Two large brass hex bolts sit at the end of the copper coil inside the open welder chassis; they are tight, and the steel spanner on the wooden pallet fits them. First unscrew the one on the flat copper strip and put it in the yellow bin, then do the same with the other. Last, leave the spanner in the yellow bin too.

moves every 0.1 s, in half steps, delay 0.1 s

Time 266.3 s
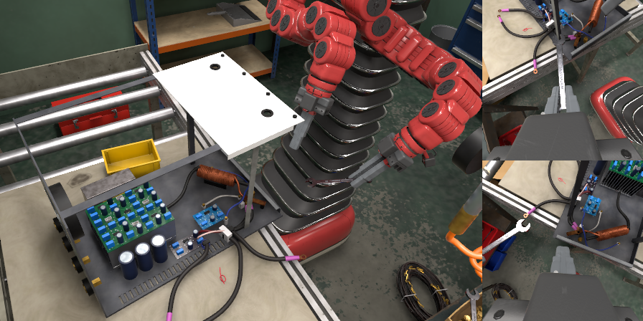C545 R541670430472589464420500561000e543623498 L576678411441581495492500600009e624626463

R501562504e501558502 L501560504e498558501
R501556504e501554502 L501554504e498554501
R501550504e501552502 L501548502e499550498
R501548502e500550500 L501548502e499550498
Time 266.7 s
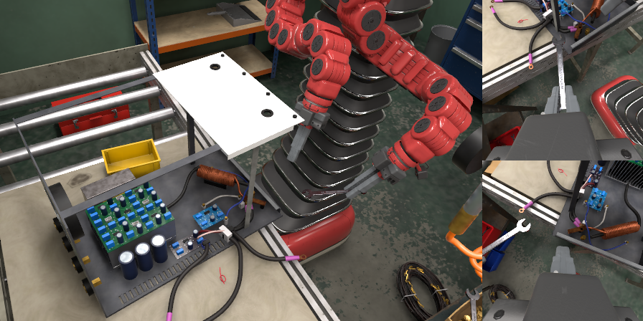C545 R541681430472589464420500561000e543633499 L576689411441581495492500600009e624636463

R501546502e500550500 L501546502e499550498
R501546504e500550500 L501546502e500552500
R501548504e500552500 L501548504e500552500
R501550504e500552500 L501550504e500552500
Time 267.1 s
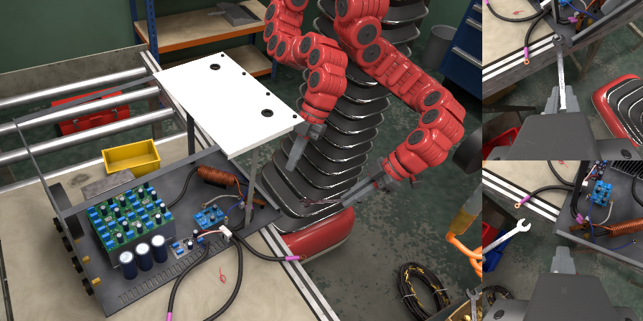C545 R541690430472589464420500561000e543642499 L576698411441581495492500600009e624645463

R501550502e502552499 L501548502e499552498
R501548502e502550499 L501546502e499550498
R501546502e500550500 L502544501e499550498
R501548502e500550500 L502548501e500550500
